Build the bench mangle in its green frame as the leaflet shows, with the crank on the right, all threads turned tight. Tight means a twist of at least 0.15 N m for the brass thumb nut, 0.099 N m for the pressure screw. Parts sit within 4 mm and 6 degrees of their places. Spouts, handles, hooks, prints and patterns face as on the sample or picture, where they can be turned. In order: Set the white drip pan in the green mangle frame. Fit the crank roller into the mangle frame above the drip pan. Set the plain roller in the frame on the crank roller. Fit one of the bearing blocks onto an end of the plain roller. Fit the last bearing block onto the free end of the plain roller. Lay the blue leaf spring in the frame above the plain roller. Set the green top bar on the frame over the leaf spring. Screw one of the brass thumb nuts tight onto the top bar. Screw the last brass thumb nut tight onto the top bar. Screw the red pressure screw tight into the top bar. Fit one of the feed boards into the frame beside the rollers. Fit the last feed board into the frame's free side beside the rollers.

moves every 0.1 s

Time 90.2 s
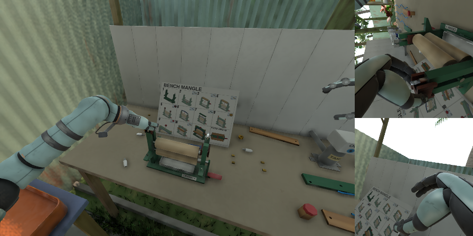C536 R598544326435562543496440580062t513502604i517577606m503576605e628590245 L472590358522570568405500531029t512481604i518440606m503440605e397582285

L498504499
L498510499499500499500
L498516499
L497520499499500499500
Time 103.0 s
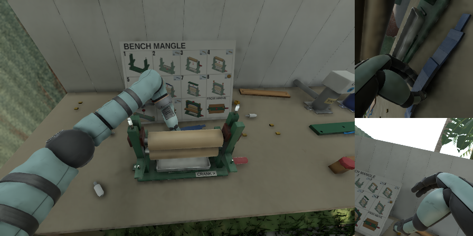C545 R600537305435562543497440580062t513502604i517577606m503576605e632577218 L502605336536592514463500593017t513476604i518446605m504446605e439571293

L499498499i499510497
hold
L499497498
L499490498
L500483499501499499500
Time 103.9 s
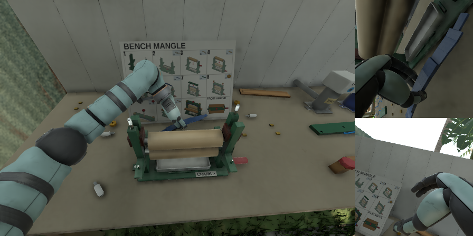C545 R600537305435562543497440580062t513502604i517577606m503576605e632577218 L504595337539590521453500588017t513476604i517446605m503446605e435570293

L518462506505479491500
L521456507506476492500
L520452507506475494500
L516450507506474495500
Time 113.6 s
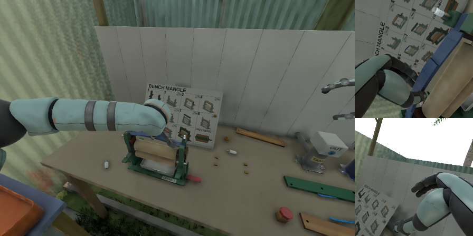C536 R598544326435562543496440580062t513502604i517577606m503576605e632580234 L478593348462592514469501405017t512476604i517446605m503445605e416541299

hold
L499501498
L499505498t502484495i501510497m500507497
L499507499500499500500
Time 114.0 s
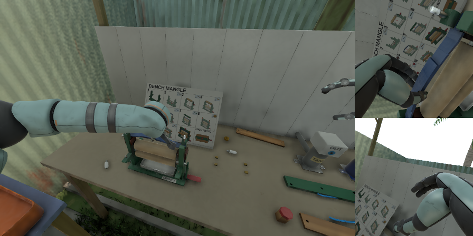C536 R598544326435562543496440580062t513502604i517577606m503576605e632580234 L478595348462592514469501405017t513476604i518446605m503446605e416542299

L499507499
L499506499i499509497
L500505498
hold
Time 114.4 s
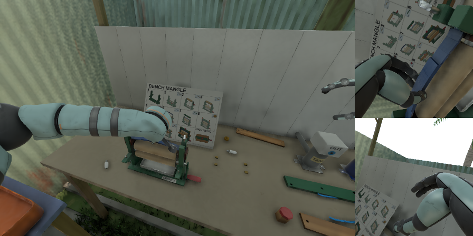C536 R598544326435562543496440580062t513502604i517577606m503576605e632580234 L479598347462592513470501405017t513476604i519446605m503446605e417544299

L499499499
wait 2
Lt501488497i500507498m500505498
Lt500496499i500502499m500502499
Lt500501500i500499500m500499500
Lt500501500i500498500
Lt500502500i500498500m500498500
Lt500502500i500498500m500497500
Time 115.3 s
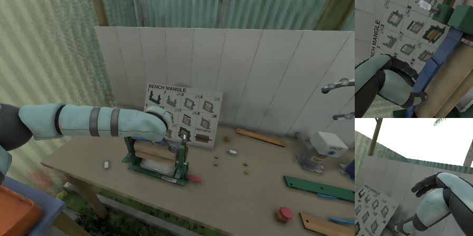C536 R598544326435562543496440580062t513502604i517577606m503576605e632580235 L478598348462592513470501405022t513478604i519444605m503444605e417544299

Lt500504500i500496500m500496500
Li500497500m500496500
Li499497500m500497500
hold
R500499499t500499500m500501500 L499498498t500501500
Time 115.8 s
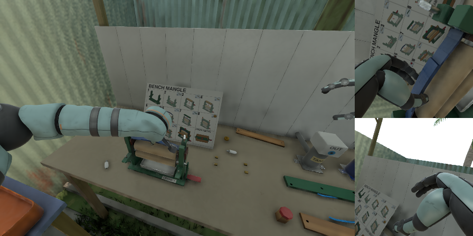C536 R598544326435562543496440580062t513502604i517577606m503576605e632580235 L478598348462592513470501405029t513482604i518440605m503439605e417544299

R503504499499500500500 L502492497
R507510499498501499500 L505485497i500499500
R513517499497501498500 L508478498498500498500
R519524500495502497500 L509473500496501495500
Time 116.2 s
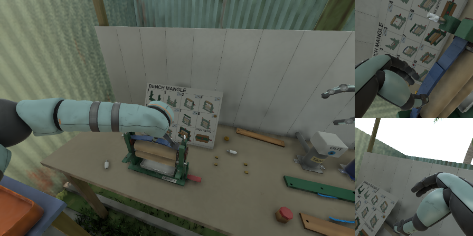C536 R602549326436564542496442582063t513501604i517577606m503577605e631582233 L481592347463592512470501405031t513482604i518439605m503439605e418540299

R523532501491503496500 L507471508493502491500
R526537501489504495500 L502470517491503487500
R528540501487505495500 L487472524492505483500
R529543501485506494500 L471476527495506481500
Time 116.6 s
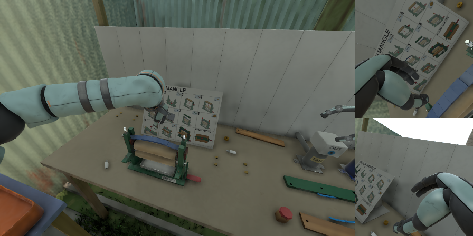C536 R614567327442574534498456590063t513501604i517577606m503577605e631583230 L481580354481598502464495407031t513482604i518439605m503439605e414540298

R528543500485507493500 L457483523498505481500
R528543498486507494500 L448489517501503483500
R529544496487507495500 L444494511502502485500
R529544496488508495500 L444497507503502486500
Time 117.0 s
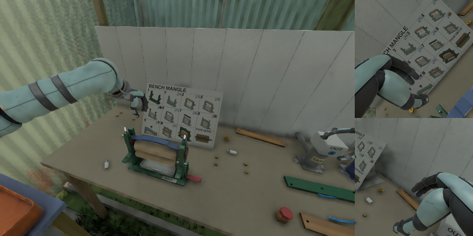C536 R628587327451584523505477597063t513501604i517577606m503577605e632581228 L462575362508600502459505409031t513482604i518439605m503439605e397547289

R529545496489508495500 L444500505504502486500
R529545495490507495500 L444502502504501486500
R528545495492507496500 L444506498505500486500
R527545495493506496500 L445509495505500485500
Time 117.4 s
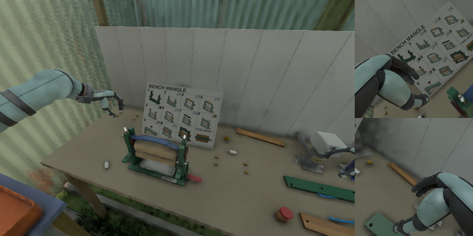C536 R641609325458590514515491598063t513501604i517577606m503577605e631584228 L438577364529595508460520410031t513482604i518439605m503439605e382556277

R526544495494506496500 L448514488506499484500
R524543496495506496500 L453520479507498483500
R519538496496506496500 L463526469507498482500
R514530497497505496500 L473529461507498483500
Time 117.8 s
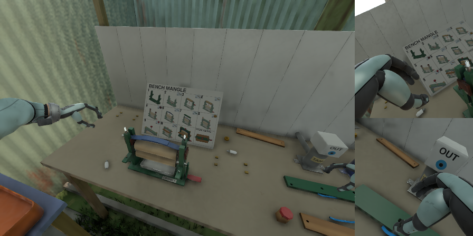C536 R652629323464593510523499597063t513501604i517577606m503577605e629590232 L418585356552583518470538413031t513482604i518439605m503439605e371568258

R509520498498504497500 L480526458505497486500
R504512499499503497500 L485522457504498488500
R501505500 L489517462503499491500
R500500500 L491512468502499494500e501523467
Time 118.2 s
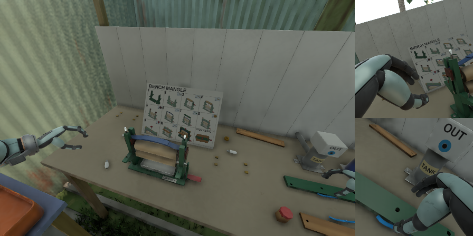C536 R655635323467594509527500596063t513501604i517577606m503577605e628592233 L411594339565571527482549415031t513482604i518439605m503439605e367578237

L494508477501500496500
L496505485
L499502492500501499500
hold
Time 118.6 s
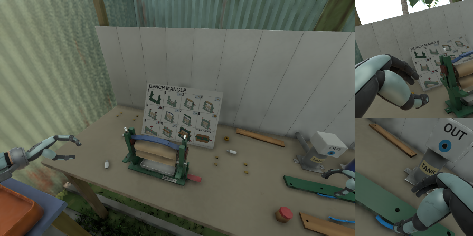C536 R655636323468594509527500596063t513501604i517577606m503577605e628592234 L409597333567568528484551415031t513482604i518439605m503439605e368583229

hold
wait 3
L500499499
L501500499
hold
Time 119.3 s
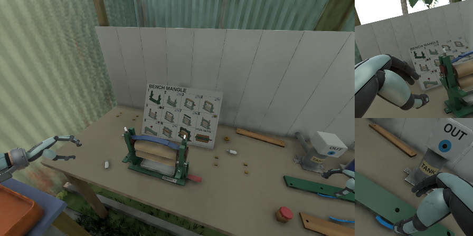C536 R655636323468594509527500596063t513501604i517577606m503577605e628592233 L409597332568568528484550415031t513482604i518439605m503439605e368583229

hold
hold
R498503499
R496508500
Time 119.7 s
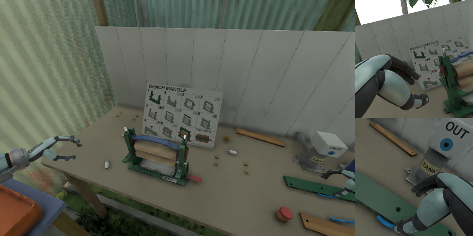C536 R654637323468594509527500596063t513501604i517577606m503577605e628593233 L409598332568568528484550415031t513482604i518439605m503439605e368583229

R494512500500500501500
R493514500
R494512500
R496509500
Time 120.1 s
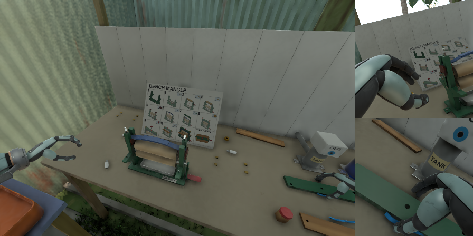C536 R652642324467594509527500596063t513501604i517577606m503577605e626596234 L409598332568568528484550415031t513482604i518439605m503439605e368583229

hold
R499500499
Rt500503500i500499500m500497500
Rt500509500i500493500m500491500
R500499499t500513500i500489500m500488500
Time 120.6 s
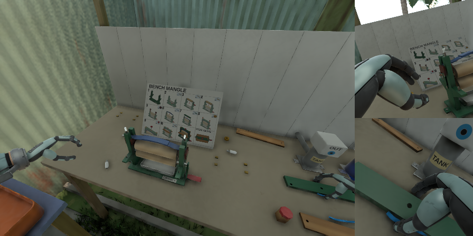C536 R652644324467594510527500596059t513504604i517575606m503575605e625597234 L409598332568568528484550415031t513482604i518439605m503439605e368583229

Rt500512500i500490500m500488500
Rt500501500i500501500m500499500
Rt500506500i500499500m500500499
Rt501515498i500493499m500497499
Rt502524496i500486498m500493499
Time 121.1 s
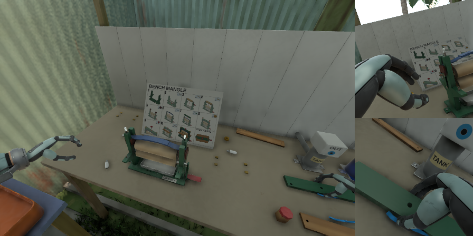C536 R652644324467594509527500596045t513512605i517569606m504569605e625597234 L409598332568568528484550415031t513482604i518439605m503439605e368583229

Rm500492499
Rt502524494i500483497m500488498
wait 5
R499499499
hold
hold
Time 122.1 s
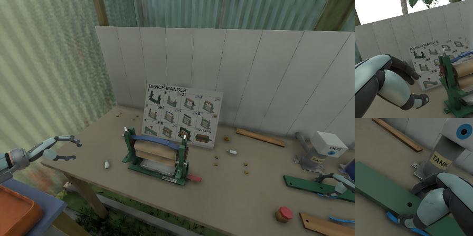C536 R652644324467594510527500596043t513513604i518568605m503568605e625597234 L409597332568568528484550415031t513482604i518439605m503439605e368583229

R499492499
R498484499
R490476503500501500500
R479471508
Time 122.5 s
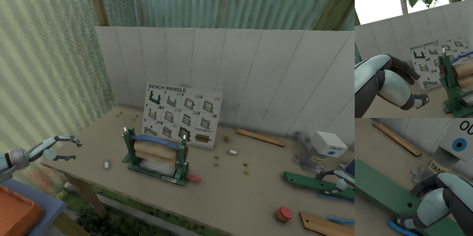C536 R648637325467594509528500596043t513512604i518568605m503568605e626594232 L409597332568568527483550415031t513482604i518439605m503439605e367583229

R465472512501501500500e504493496
R455475516
R450476516501500501500
R449476515
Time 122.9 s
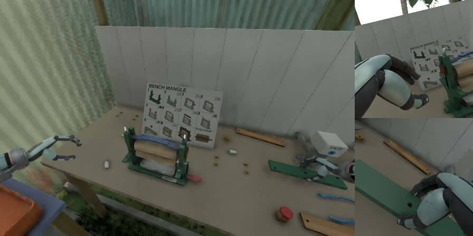C536 R629627332467594510529499596043t513512604i518568605m503568605e629590231 L409597332568568527483550415031t513482604i518439605m503439605e368583229

R450476513501501501500
R450475512e502493513
R450473511501500501500
R451471509
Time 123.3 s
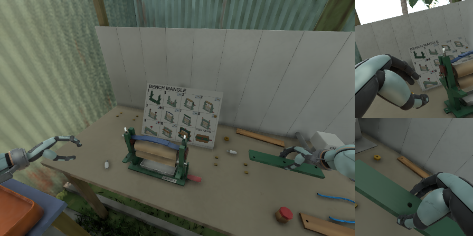C536 R607617338467594512530498595043t513512604i518568605m503568605e630586237 L409598332568568528483550415031t513482604i518439605m503439605e368583229

R451471508
R451470507501500501500e500489527
R451469506e498490530
R451469505e496488534
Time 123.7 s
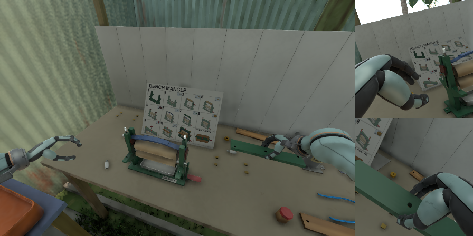C536 R585605341467593513530498595043t513512604i518568605m503568605e630581248 L409598332568568527483550415031t513482604i518439605m503439605e368583229

R452469504e494487537
R452470503e490488540
R451470503500501500500e486490543
R450470503
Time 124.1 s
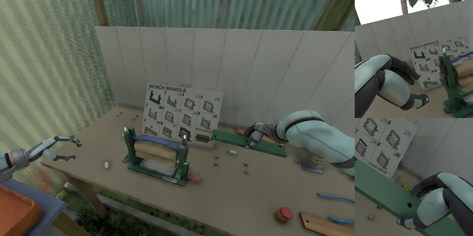C536 R563593343467594513531498595043t513512604i518568605m503568605e626576266 L409598332568568528484550415031t513482604i518439605m503439605e368583229

R450471503
R450472502
R449474502
R448475502e461490545
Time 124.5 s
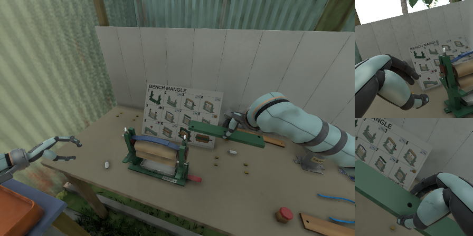C536 R541583345467594513531498595043t513512604i518568605m503568605e614570286 L409598332568568527484550415031t513482604i518439605m503439605e368583229

R447477502
R446480502
R446484501
R446488501500500501500
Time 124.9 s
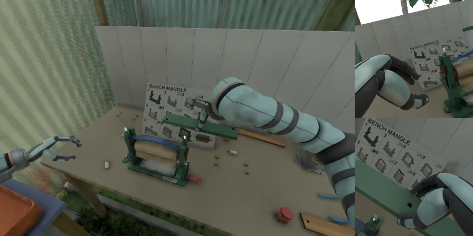C536 R516576346467594512531498595043t513512604i518567605m503568605e595563303 L409598332568568527484550415031t513482604i518439605m503439605e368583228

R445491502e450492523
R445495502e447496519
R446499502499499500500e447498514
R448503502
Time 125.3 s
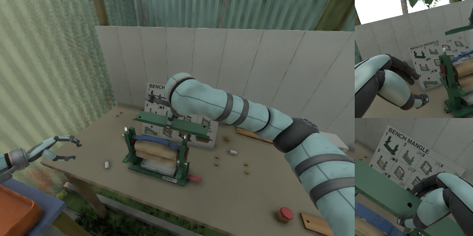C536 R495575347468594511531499595043t513512604i518567605m503568605e572559311 L410598332568568527484550415031t513482604i518439605m503439605e368583228

R455506501500500501500
R466509501
R482510500
R495510500
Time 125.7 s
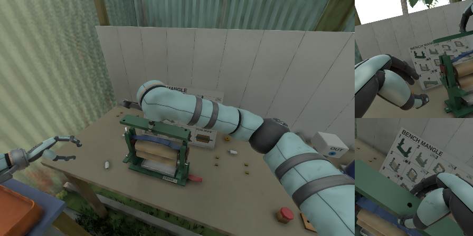C536 R479581348468594511531499595043t513512604i518567605m503568605e558561313 L410598332568568528484550415031t513482604i518439605m503439605e369583228

R501506499499500501500
hold
hold
hold
hold
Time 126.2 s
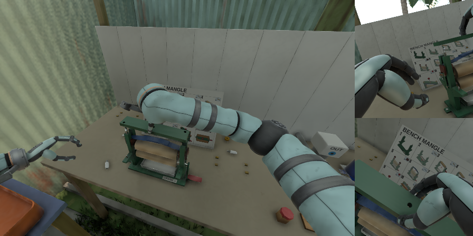C536 R478582348468594510531500595043t513512604i518567605m503568605e557562313 L410598332568568527484550415031t513482604i518439605m503439605e368583228

hold
R503497499
R504497499
hold
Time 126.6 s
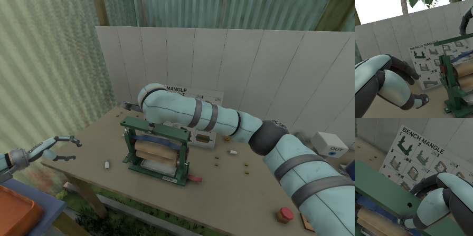C536 R479582348467594510531500595043t513512604i518567605m503568605e558562313 L410598332568568527484550415031t513482604i518439605m503439605e368583228

hold
hold
R501498498
R501498498500499499500
R501498497500499498500
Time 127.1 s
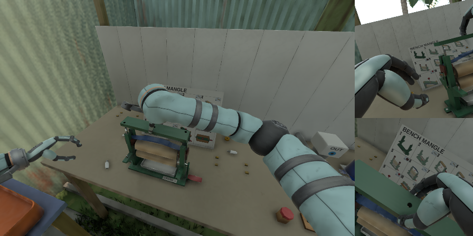C536 R479582348468594510530500595043t513512604i518567605m503568605e558562313 L410598332568568527484550415031t513482604i518439605m503439605e368583228

R501499497
R501502498500500499500
R501505498
R501506498
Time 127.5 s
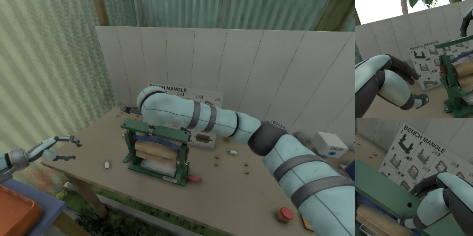C536 R479585348470595510530500595043t513512604i518567605m503568605e557563313 L410598332568568528484550415031t513482604i518439605m503439605e368583228

R501505499
hold
R502498498
hold
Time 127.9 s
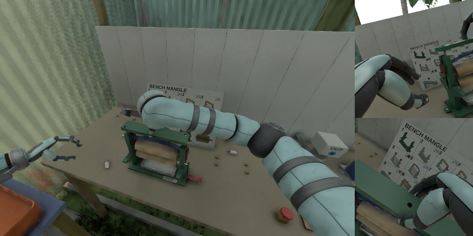C536 R479587348470595510530500595043t513512604i518567605m503568605e557564312 L410598332568568527484550415031t513482604i518439605m503439605e368583228

hold
R502499499
R502500500
R502503499
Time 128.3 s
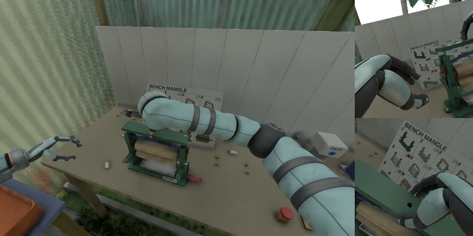C536 R479587348470595510530500595043t513512604i518567605m503568605e557565312 L410598332568568527484550415031t513482604i518439605m503439605e368583228

R501506498
R501507498
R501506499
hold
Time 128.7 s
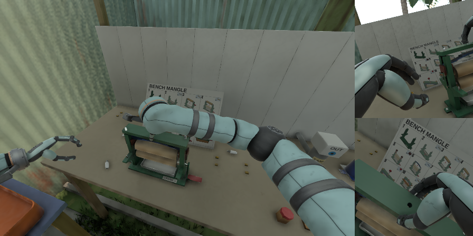C536 R479591348470595510530500595043t513512604i518567605m503568605e558567312 L410598332568568527484550415031t513482604i518439605m503439605e368583228

R502499499
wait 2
R501499499t501519497i499488499m501492499
Rt500507500i500496500m500497500
Rt500499500i500501500m500501500
Rt500499500i500501500
Rt500499500i500502500m500502500
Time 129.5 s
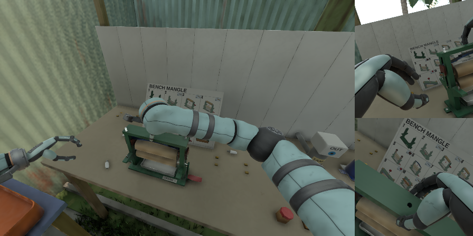C536 R479591348470595510530500595047t513510605i518569605m504569605e558567312 L410598332568568528484550415031t513482604i518439605m503439605e368583229

Rt500498500i500502500m500502500
Rt500494500i500506500m500506500
Rt500493500i500506500m500506500
Rt500495500i500503500m500503500
Rt500498500
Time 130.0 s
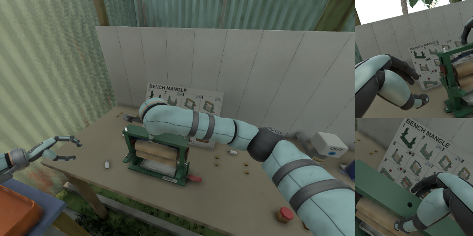C536 R479592348470595510530500595059t513504605i518575606m504575605e558568312 L410598332568568528484550415031t513482604i518439605m503439605e368583229

R502497498
R504492498t500501500
R506485498500500499500
R509477497499500497500
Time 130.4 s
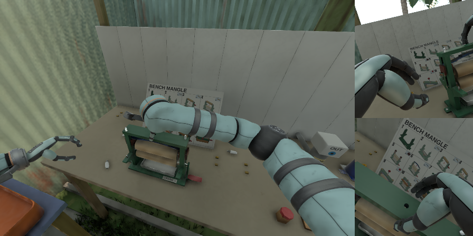C536 R480589348470595510530500595058t513504605i518574605m504574605e558565312 L410598332568568528484550415031t513482604i518439605m503439605e368583229

R514471496497499496500t500502500i500498500m500497500
R525471498495499493500t500504500i500496500m500495500e511478501
R536476501494499490500t500504500i500496500m500495500e517478500
R546487505495499490500t500504500i500496500m500495500e526485498
